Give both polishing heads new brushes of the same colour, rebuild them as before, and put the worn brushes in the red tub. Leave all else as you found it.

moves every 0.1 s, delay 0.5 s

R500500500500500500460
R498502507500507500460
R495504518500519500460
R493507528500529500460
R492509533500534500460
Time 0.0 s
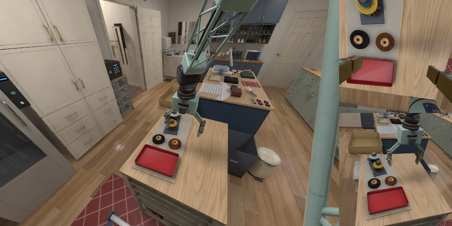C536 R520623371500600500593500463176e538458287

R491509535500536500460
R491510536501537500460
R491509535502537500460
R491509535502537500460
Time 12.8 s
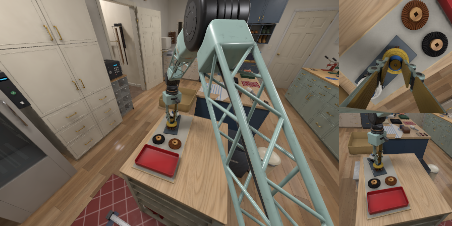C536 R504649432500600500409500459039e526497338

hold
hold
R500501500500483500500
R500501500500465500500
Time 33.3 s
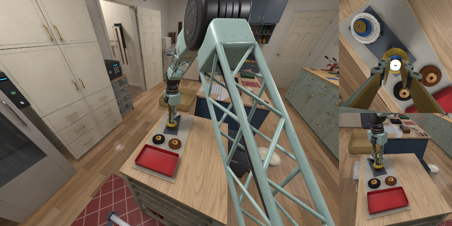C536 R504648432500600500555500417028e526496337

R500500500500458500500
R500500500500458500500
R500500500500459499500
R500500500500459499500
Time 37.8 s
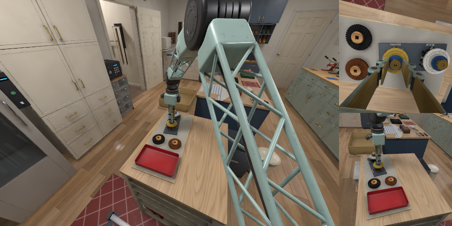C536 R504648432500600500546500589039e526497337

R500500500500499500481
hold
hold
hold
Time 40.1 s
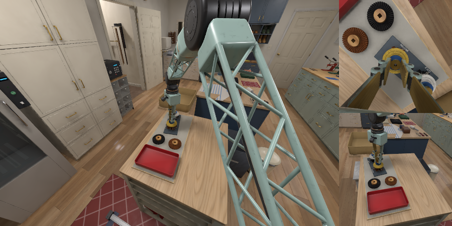C536 R504648432500600500447500585028e526496337

R500500500500462500500
R500500500500476500500
hold
R500500500500499500500
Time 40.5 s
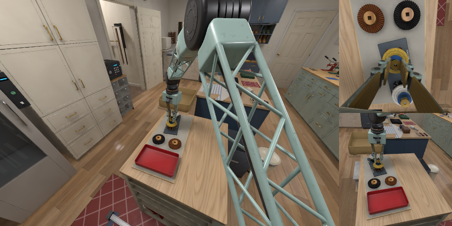C536 R504647432500600500408500540028e526496337

hold
R500499500
R500491500
R501483499500502500500
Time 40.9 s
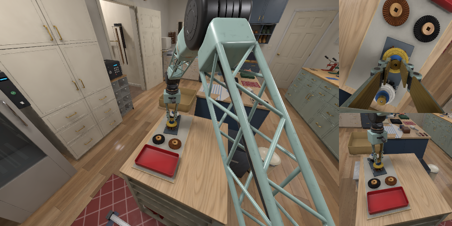C536 R504647432500600500400500496028e526496337

R504481497500510500500
R508486495500519500500
R512494494500528500500
R515500493499532500500
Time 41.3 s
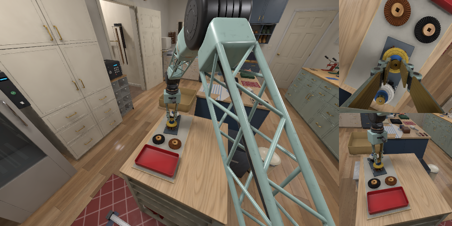C536 R504646432500600500400500496028e526496336

R515505492499534500500
R515506492499533500500
R514506492500533499500
R515507492500533499500
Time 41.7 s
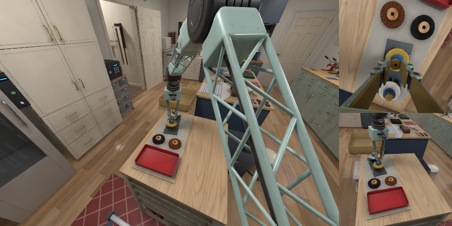C536 R506640431500600501401500516028e527492334

R514507492500532499500
R514507492500532500500
R514508493499532500500
R514509493499531500500
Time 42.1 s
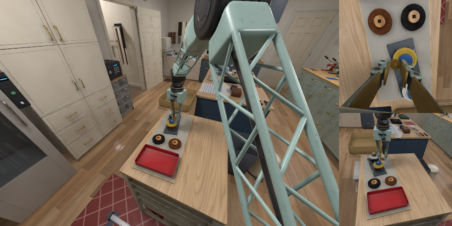C536 R513642427500600500425500566028e532490332

R513510493500529500500
R512511493500527499500
R509513494500522499500
R507516496500516499500
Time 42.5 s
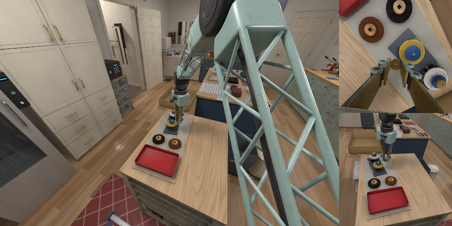C536 R519646424500600500465500594028e535489332

R505517498500511500500
R503516499500507500500
R502517499500504500500
R501518499500503500500
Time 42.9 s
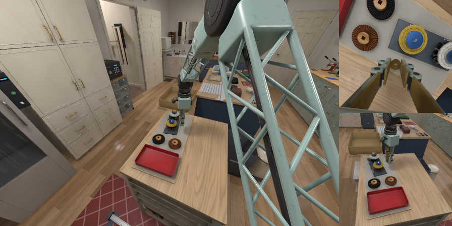C536 R524651421500600500504500600028e537489332

R501525499500503500500
R501529500
R501525500501501500500
R501517499
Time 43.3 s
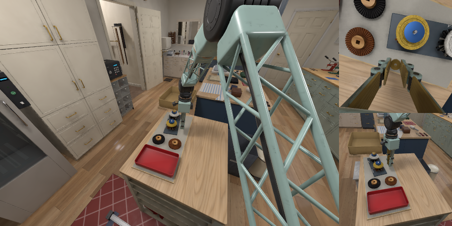C536 R526658420500600500516500599028e538492336

R500508500
R500504500500500500515
hold
hold
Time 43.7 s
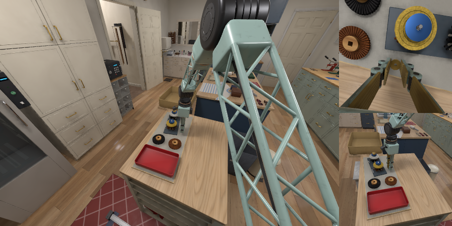C536 R526669420500600499519501598028e537498341

hold
hold
hold
R500492500
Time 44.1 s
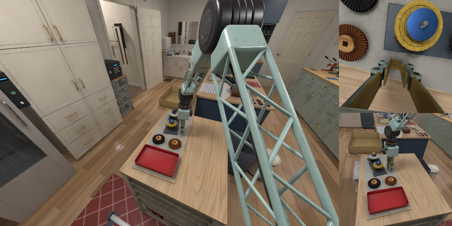C536 R526671420500600500519500598029e537499342

R500482500
R500473499
R500469500500501500540
R500464500500501500540
R499460500500500500540
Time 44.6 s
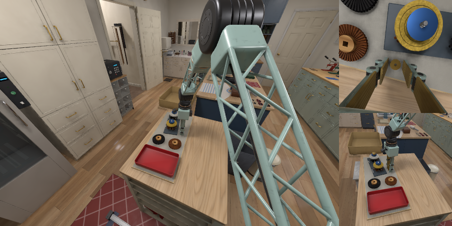C536 R527671420500600500519500598044e537499341

R496463502499500500540
R490470506499500500540
R480482512499500500540
R470490516499500500540
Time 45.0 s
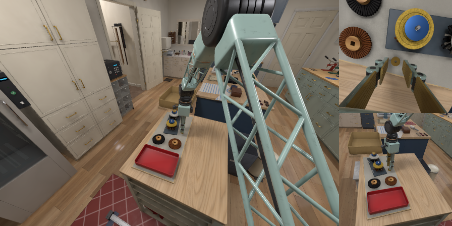C536 R526659420500600500520500598044e538491335

R462497521500500500540
R460500522500500500538
R466499517
R477500513
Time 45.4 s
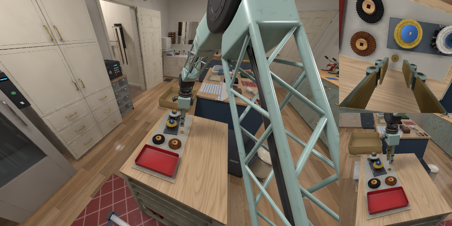C536 R525646421500600501520499598044e538487330

R488500506
hold
hold
hold
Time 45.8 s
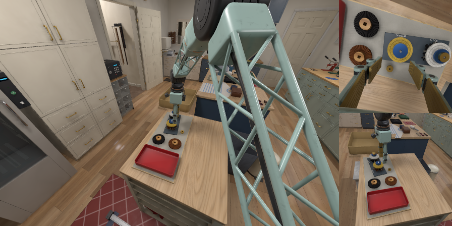C536 R510643429500600500520500598085e530492334

hold
hold
R500508500
R500517500
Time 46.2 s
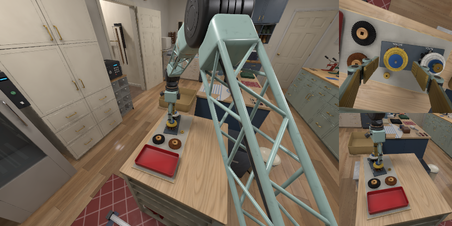C536 R504643432501600499520500598100e526495336

R500527501
R500529500
R500523500
R500514500
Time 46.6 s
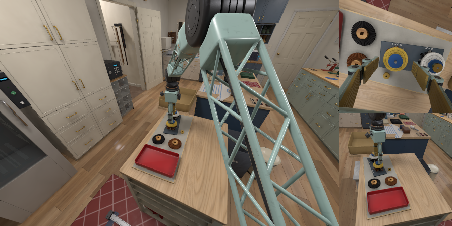C536 R504643432500600500520500598100e526495336

R500507500
R500504500
R500501500
R500500500500500500482
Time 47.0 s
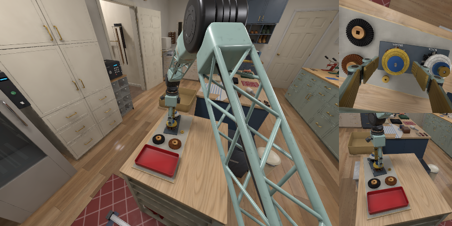C536 R504654432500600499520501598100e525500340

hold
hold
hold
hold
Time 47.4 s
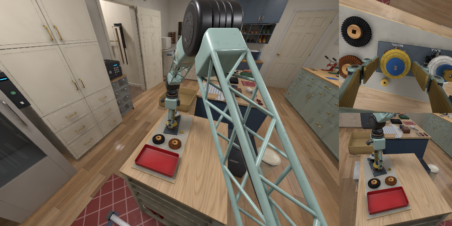C536 R504657432500600500520500598100e525501341

hold
R500500500500500500493
R500500500500500500504
hold
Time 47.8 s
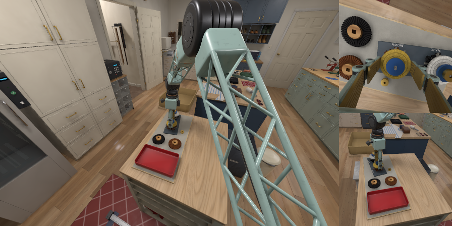C536 R504657432500600500520500598087e525501341

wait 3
R500488500
R500476500
R500466499
R502467501
R509472503
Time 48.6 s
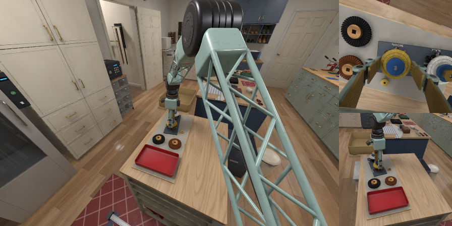C536 R504657432500600500520500598087e525501341

R519482507
R532498512
R542509516
R547520517
